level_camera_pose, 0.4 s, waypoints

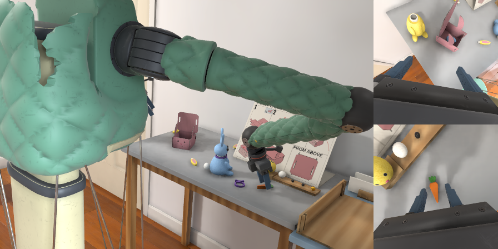R 353 681 1373, 35 93 9, 26 0 -96, 46. L -142 545 1837, 57 82 3, 5 0 -100, 110. Camera 707, 2 32 95, 100 -6 0
R588670593535593509526500404046 L465636709557582503505500400110

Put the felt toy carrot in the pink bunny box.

R589672593534593509526499404040 L464636709
